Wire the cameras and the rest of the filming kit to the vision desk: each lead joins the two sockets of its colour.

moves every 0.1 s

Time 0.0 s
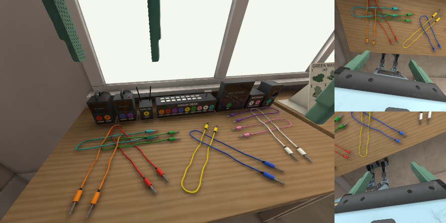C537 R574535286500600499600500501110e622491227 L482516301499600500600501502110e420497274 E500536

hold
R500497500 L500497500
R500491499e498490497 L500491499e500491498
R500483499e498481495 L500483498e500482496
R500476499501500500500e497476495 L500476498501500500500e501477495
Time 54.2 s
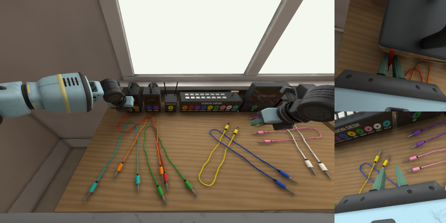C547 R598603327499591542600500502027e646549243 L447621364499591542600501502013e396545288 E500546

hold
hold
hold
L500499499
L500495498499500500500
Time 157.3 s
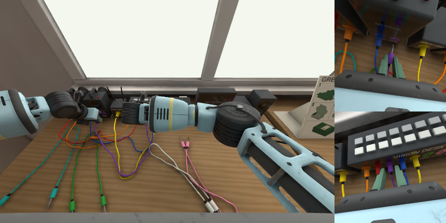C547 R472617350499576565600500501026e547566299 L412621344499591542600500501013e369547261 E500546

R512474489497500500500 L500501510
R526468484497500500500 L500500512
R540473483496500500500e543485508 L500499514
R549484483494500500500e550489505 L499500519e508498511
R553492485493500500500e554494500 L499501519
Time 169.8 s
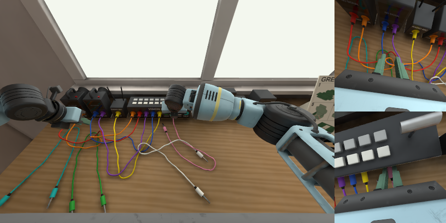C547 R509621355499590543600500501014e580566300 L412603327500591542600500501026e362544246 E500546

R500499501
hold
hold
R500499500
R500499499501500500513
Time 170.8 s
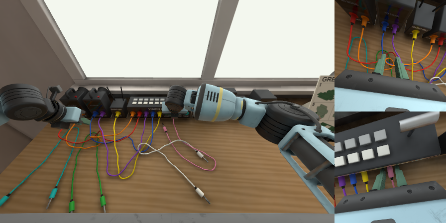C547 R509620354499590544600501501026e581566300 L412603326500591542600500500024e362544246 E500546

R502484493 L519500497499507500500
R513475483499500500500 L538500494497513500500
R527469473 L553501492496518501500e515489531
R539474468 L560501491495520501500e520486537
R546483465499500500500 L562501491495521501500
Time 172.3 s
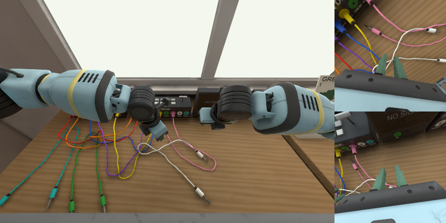C547 R544603327500591542600500501026e619557283 L494611315517598512558500418020e413538296 E500546

L512515498
L503509500
hold
hold
hold
hold
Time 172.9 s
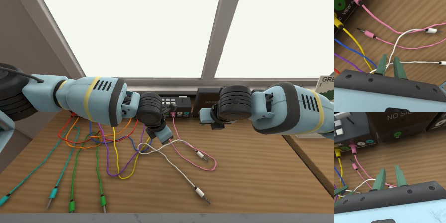C547 R544603327500591542600500501026e619557283 L499616314517598512555501416020e416541297 E500546

hold
L500503500
L501508499500501500500
L503515499
L503521500500502500500
L502524500
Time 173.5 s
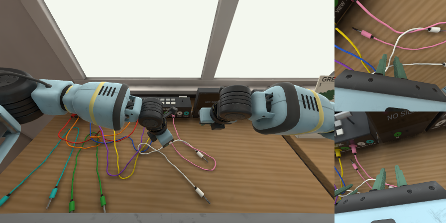C547 R544603327500591542600500501026e619557283 L500622314517598511553501415020e418545298 E500546

L502523500500502500500e506511502
L501519500
L500514500
L500508500
L500504500
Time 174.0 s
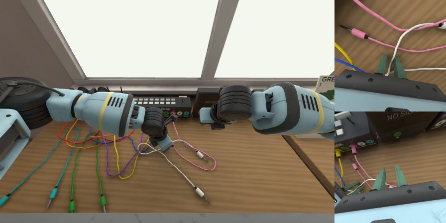C547 R544603327500591542600500501026e619557283 L500631314517598511552501415020e419549298 E500546

L500502500
L500502500
L500501500500500500480
hold
hold
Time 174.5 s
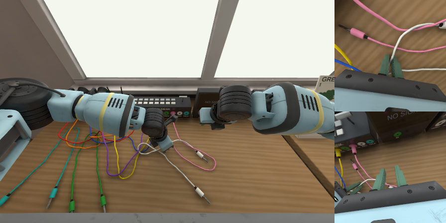C547 R544603327500591542600500501026e619557283 L500632314517598511552500415004e419550299 E500546

hold
L500500501
L500494501
L499486500
L495472497500502499500
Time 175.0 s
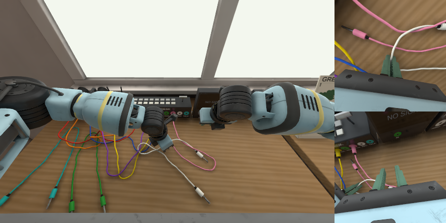C547 R544603327500591542600500501026e619557283 L500629314517598511552501415004e419548298 E500546

L490460494500504499500e483476494
L485456491501507499500e476471490
L482458489501510498500
L478460487501511497500
L475464485500511498500
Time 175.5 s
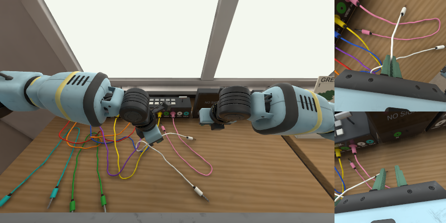C547 R544604327500591542600500501026e619558284 L493610310521597510541501409004e405537293 E500546

L473465484500511498500
L472467482500511498500
Re500500501 L470470481501511497500e463490472
L468472481501511497500e464493469
L467473481500511497500e465497467
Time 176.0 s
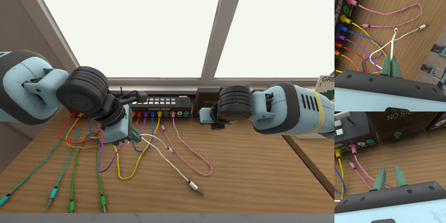C547 R544603327500591542600500501026e619557283 L476590299529596506520501402004e385531278 E500546

L468472481500511498500
L468473481500511498500
L468475482499510498500
L473479486499507499500
L480485490500504499500
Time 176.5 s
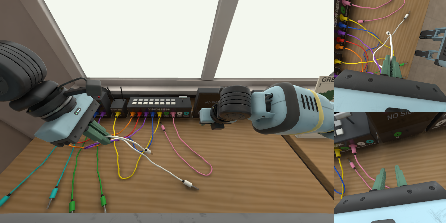C547 R544603327500591542600500501026e619557284 L460576290534594500502500400004e370532260 E500546

L489491491
L494495492
L498498495
hold
hold
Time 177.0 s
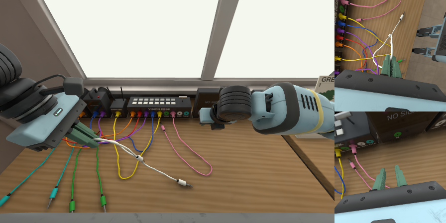C547 R544603327500591542600500501026e619557283 L457574286534594500500500400004e368533256 E500546

L500500500
hold
hold
hold
R499500500
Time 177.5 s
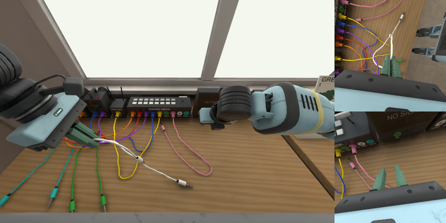C547 R544603327500591542600500501026e619557283 L457574286534594500500500400004e368533256 E500546

R492502502500498500500
R481503504500495500500
R464506508500490500500
R448509512500486500500
R441510513500484500500
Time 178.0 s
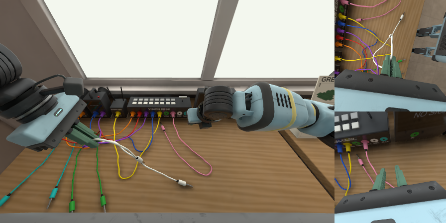C547 R532605329495591542599500512026e608560291 L457574286534594500501500400004e368533256 E500546

R440510512500484500500e456505522
R440511512500485501500e455504519
R444513512500486501500e456505515
R458516509500490500500
R474519506501494500500
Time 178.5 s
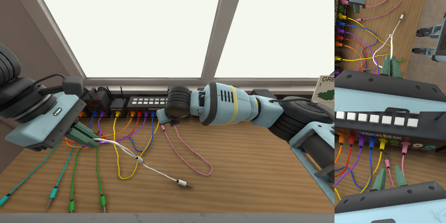C547 R500613335484591538592500539026e585562299 L457573286534594500501500400004e368533256 E500546

R489516503
R497510501
R501504500
hold
hold
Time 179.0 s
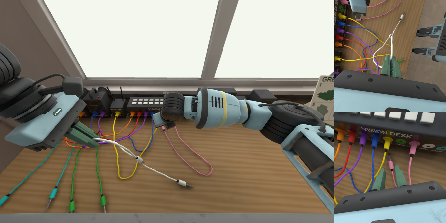C547 R497617336482591538591500541026e582565299 L457573286534594500501500400004e368533256 E500546

hold
hold
R499504502500500500497
R498510504
R498519507499501500500
R498526508
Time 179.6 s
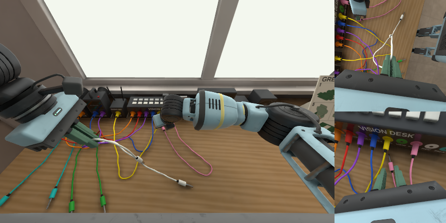C547 R496622338483591538591501540023e581568299 L457573286534594500501500400004e368533256 E500546

R498525505
R499519502
R500511501
R500506500
R500503500
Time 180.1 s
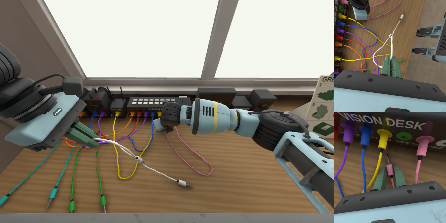C547 R495630339483591538592501540023e580573298 L457573286534594500501500400004e368533256 E500546

R500502500
hold
R500500500500500500477
hold
hold
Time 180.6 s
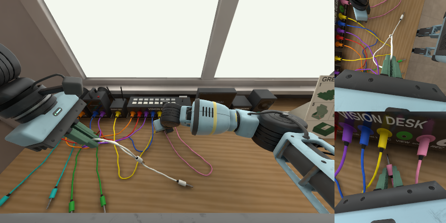C547 R496631339483591538592501540014e580573298 L457573286534594500501500400004e368533256 E500546

hold
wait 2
R501492497e503493501
R504482492e507488502
R509465486500501500500e514481502
R515453481500502500500e519477501
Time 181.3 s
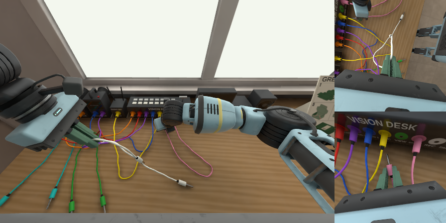C547 R497623336483591538592501540013e583568298 L457573286534594500501500400004e368533256 E500546

R523446482500503500500e524473499
R529447483500505500500e527473496
R535451485500505500500e529474493
R540455487499505499500e534476489
R547462489499505499500e538480484
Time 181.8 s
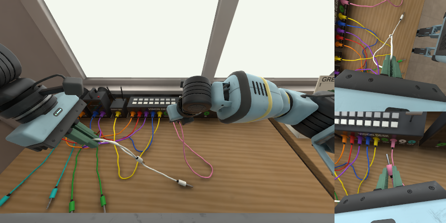C547 R514597328486591540595501533013e598555296 L457574286534594500501500400004e368533256 E500546

R552469490500506500500e544484478
R557480491500506500500e547491472
R561487493499505500500e547494466
R562493494499505500500
R562497494500505500500
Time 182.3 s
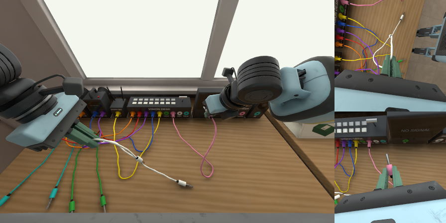C547 R545586324490591541597501523013e623550280 L457574286534594500501500400004e368533256 E500546

R561498495500505499500
R561499496499505499500
R561504499500506500500
R560511503500506500500
R557519509500505500500e518501460
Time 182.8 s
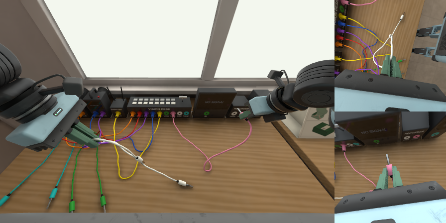C547 R578588323494591541599501513013e642551254 L457574286534594500501500400004e368533256 E500546

R551528514500505500500e512502470
R543537519500505500500e505505485
R537543524500506499500
R531544528500506499500
R525544530500505500500
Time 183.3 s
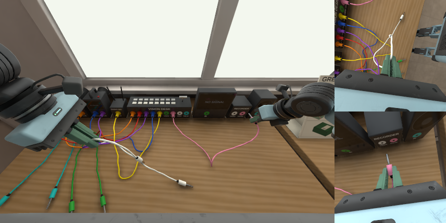C547 R600607334498591541600500503013e644555247 L457573286534594500501500400004e368533256 E500546

R515537528
R507527523501501500500
R501516515
R499508508
hold
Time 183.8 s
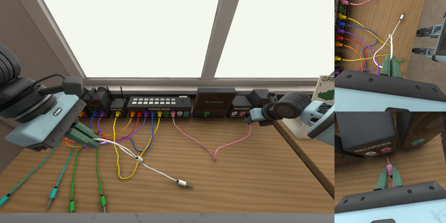C547 R605621344499591541600501501013e641559254 L457573286534594500501500400004e368533256 E500546

hold
R500500500
hold
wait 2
R501500503
R501500505499500500500
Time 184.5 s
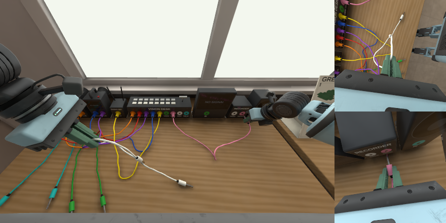C547 R605621345499591541600501501013e641560254 L457573286534594500501500400004e368533256 E500546

R501500508
R500500511
R500500514
R500500518
R501501520
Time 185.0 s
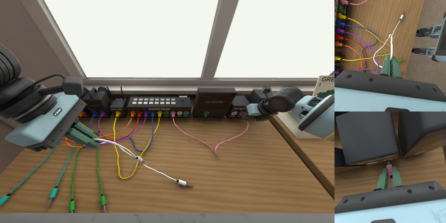C547 R605621352499591541600501501013e638561259 L457573286534594500501500400004e368533256 E500546

R500501518
R500501517
R500501514
R501501512
hold
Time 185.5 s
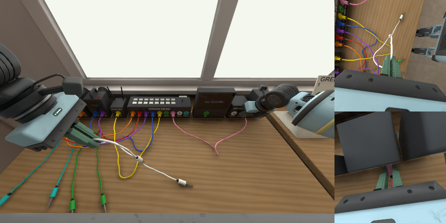C547 R605621356499592539600501501013e636562264 L457573286534594501501500400004e368533257 E500546

R501501508e499498502
R501501505e501496499
R501501504
hold
R500501505
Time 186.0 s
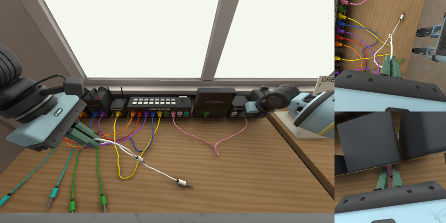C547 R605621355499592540600501501013e637561263 L457574286534594500501500400004e368533256 E500546

hold
hold
R500501502
R500501500501500500513
R500501499
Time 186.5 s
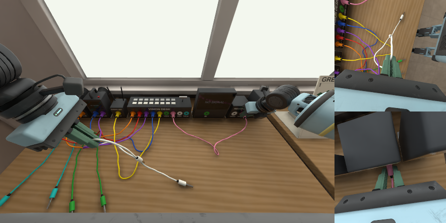C547 R605621355499591540600501501018e637561262 L457574286534594500501500400004e368533256 E500546

hold
hold
R500499499 L501500501
R500493497 L504502505500502501500
R500484494 L509505507500503501500
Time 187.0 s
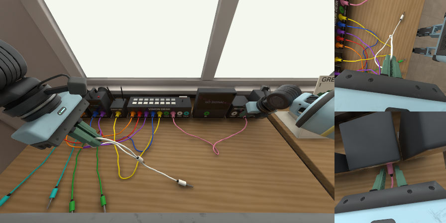C547 R605620354499591541600501501026e637560262 L457574287534594500499500400004e368533257 E500546

R500473483 L517511500500504501500e511494516
R500467470 L523516491500504502500
R501471458 L524522490500504502500
R500479453501500500500 L522528495500504502500
R500488459 L514534501500504501500
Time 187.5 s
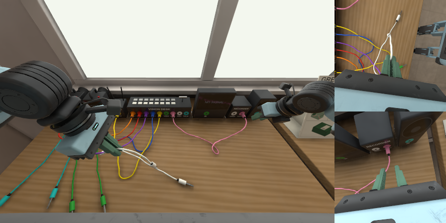C547 R605605335499591542600500501026e644555247 L469586285530595497491500400004e376532269 E500546

R500493469 L506539504501504501500e508514513
R499497481 L494540505501502502500e499515504
R499498490 L484538505e492518494
L477535504500500502500e485518487
L473533503
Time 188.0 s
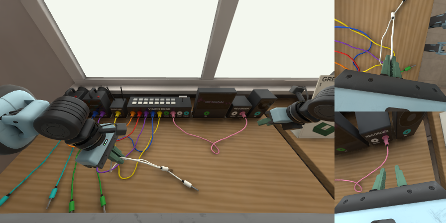C547 R605603327499591542600501501026e647553239 L463606287527596496488500401004e375541269 E500546

R500501500 L471532501500500502500
L469530499501500502500
L469529496501500502500
L470528493500500502500
L475523493
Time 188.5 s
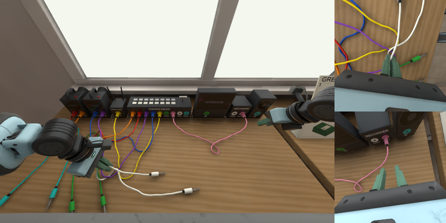C547 R605603327499591542600501501026e647553239 L447622285524597497488499401004e366549256 E500546

L481517492500500501500
L488510479
L494505468
L498502476
L499501491
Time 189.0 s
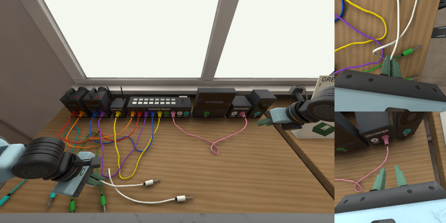C547 R605603328499591542600501501026e647553239 L442626275524597497488500401004e361552246 E500546

hold
hold
hold
hold
L501500501500500500522
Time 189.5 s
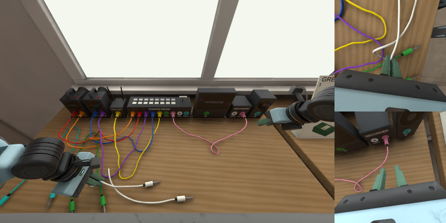C547 R605603327499591542600501501026e647553239 L442626275524597497488500401007e361552245 E500546

hold
L500500500
hold
L500495514e503495508
L500487541e509490522
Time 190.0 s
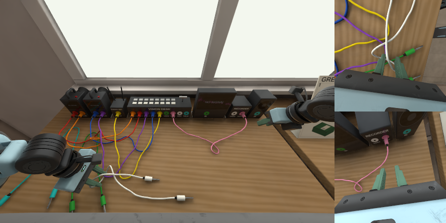C547 R605603328499591542600500501026e647553239 L442624280524597497488500401026e362552247 E500546

L505476548500498499500e510486525
L512466532500494496500e507485515
L519466521500489492500e505491508
L525475526500484488500e504495509
L526487529500484487500
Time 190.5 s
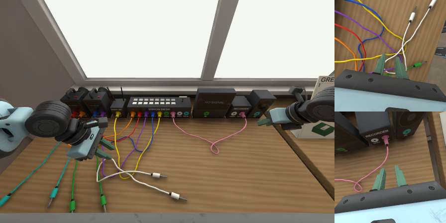C547 R605603328499591542600501501026e647553240 L450611296534594501503500400026e366546256 E500546

L521493525500489491500
L515496512501495496500
L508499498501498499500
L503499493
hold
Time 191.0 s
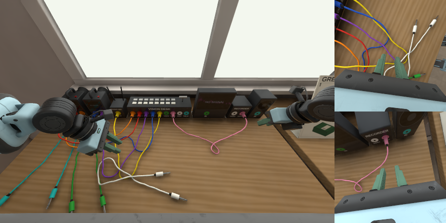C547 R605603327499591542600501501026e647553239 L456608301541591506514500401026e368546259 E500546

hold
L500500500
hold
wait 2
B498498500
B492492500
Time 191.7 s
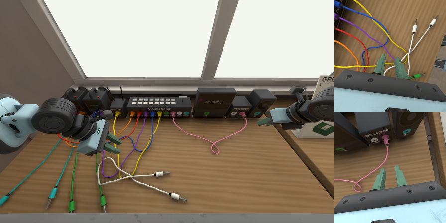C547 R605603327499591542600500501026e647553239 L457608300541591506514500401026e368546259 E500546

B484484500
B477477500
B472472499
B468469499
B467468500
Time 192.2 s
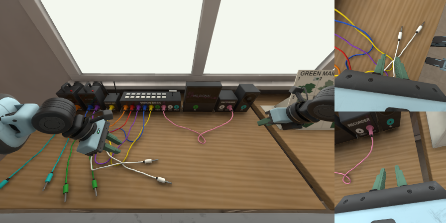C547 R605603327499591542600500501026e647553239 L456608300541591506514500401026e368546259 E500546

B469470500
B474474500
B480480500
B487488500
hold
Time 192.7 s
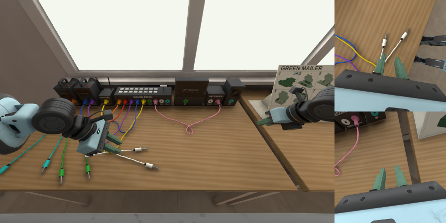C547 R605603328499591542600501501026e646553240 L456608300541591506514500401026e367546260 E500546

hold
hold
hold
hold
hold
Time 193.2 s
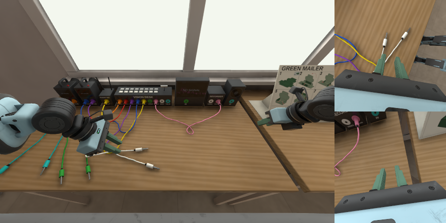C547 R605603327499591542600501501026e647553239 L456608300541591506514500401026e367546259 E500546

hold
L500501501
L503503502
L507507503
L512514507
